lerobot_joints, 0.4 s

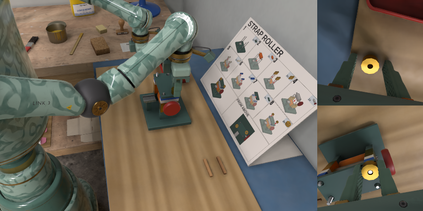R joints 56 -18 -17 60 121 150 150, 543 -21 145, 1 0 -100, -12 -99 0, 25. L joints 65 46 -81 84 98 -90 65, 490 292 23, 1 0 -100, 0 -100 0, 44. Torso joints 421. Base. Camera 330 -609 686, 19 69 -70, 97 -23 3
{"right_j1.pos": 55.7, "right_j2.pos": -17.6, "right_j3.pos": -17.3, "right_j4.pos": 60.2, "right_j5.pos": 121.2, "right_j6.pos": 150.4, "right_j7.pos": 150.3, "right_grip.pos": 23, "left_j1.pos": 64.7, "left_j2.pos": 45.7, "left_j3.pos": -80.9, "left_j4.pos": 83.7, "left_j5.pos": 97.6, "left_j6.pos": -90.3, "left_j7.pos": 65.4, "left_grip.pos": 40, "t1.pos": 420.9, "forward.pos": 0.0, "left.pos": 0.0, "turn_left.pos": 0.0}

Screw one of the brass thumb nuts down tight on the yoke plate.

{"right_j1.pos": 55.7, "right_j2.pos": -17.5, "right_j3.pos": -17.6, "right_j4.pos": 60.5, "right_j5.pos": 120.8, "right_j6.pos": 151.3, "right_j7.pos": 150.9, "right_grip.pos": 36, "left_j1.pos": 64.6, "left_j2.pos": 45.7, "left_j3.pos": -80.9, "left_j4.pos": 83.9, "left_j5.pos": 97.6, "left_j6.pos": -90.3, "left_j7.pos": 65.5, "left_grip.pos": 40, "t1.pos": 421.0, "forward.pos": -0.1, "left.pos": 0.0, "turn_left.pos": 0.0}
